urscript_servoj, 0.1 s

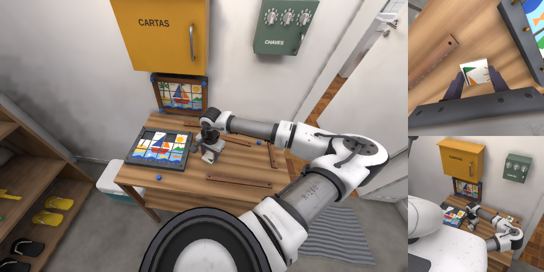R joints 64 95 -101 125 -93 79 -87, 631 -17 50, 0 -1 -100, 53 85 -1, 53. Torso joints 644. Base. Camera 248 1 632, 65 1 -76, 2 -100 0
servoj([1.1128, 1.6570, -1.7619, 2.1836, -1.6151, 1.3708, -1.5117])
rq_move(132)
set_torso([0.644])
set_base([0.000, 0.000, 0.0000])

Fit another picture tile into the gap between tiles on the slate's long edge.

servoj([1.0101, 1.6602, -1.7208, 2.1207, -1.5719, 1.3946, -1.0375])
rq_move(155)
